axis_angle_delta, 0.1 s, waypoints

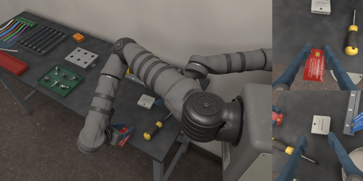R 316 394 79, 0 58 -82, 100 0 -1, 56. L 159 522 28, 65 -25 -72, -37 -93 0, 31. Camera -304 311 868, 62 19 -76, 20 -98 -8

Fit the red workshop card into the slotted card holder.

right position: 0.0 0.0 0.0
left position: -2.7 1.2 0.2; rotation: -0.53 0.76 0.38 0.2; gripper: 6.0
